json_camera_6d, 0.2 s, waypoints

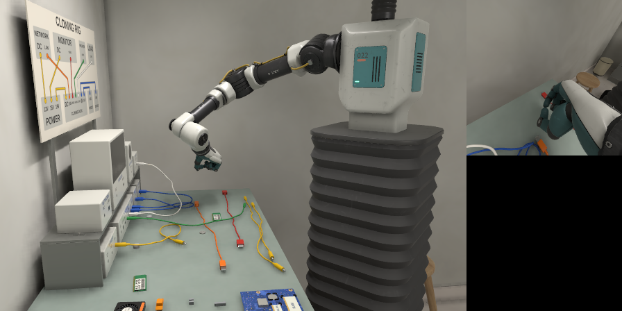R -114 54 1398, -32 75 58, 77 -16 62, 0, tips 18 39 102, 19 55 103, 6 43 72, -10 40 64, -21 39 58. Base. Camera 470, 0 -98 -21
{"arm": {"position": [-0.114, 0.054, 1.398], "rotation": [-0.556, -0.645, 0.524, 0.768, -0.157, 0.621], "gripper": 0.000, "thumb": [0.018, 0.039, 0.102], "index": [0.019, 0.055, 0.103], "middle": [0.006, 0.043, 0.072], "ring": [-0.010, 0.040, 0.064], "little": [-0.021, 0.039, 0.058]}, "base": [0.000, 0.000, 0.000]}

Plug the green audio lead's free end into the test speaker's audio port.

{"arm": {"position": [-0.050, 0.067, 1.393], "rotation": [-0.437, -0.657, 0.615, 0.867, -0.126, 0.482], "gripper": 0.002, "thumb": [0.017, 0.031, 0.106], "index": [0.017, 0.063, 0.107], "middle": [0.006, 0.043, 0.075], "ring": [-0.009, 0.040, 0.066], "little": [-0.021, 0.039, 0.060]}, "base": [0.000, 0.000, -0.001]}
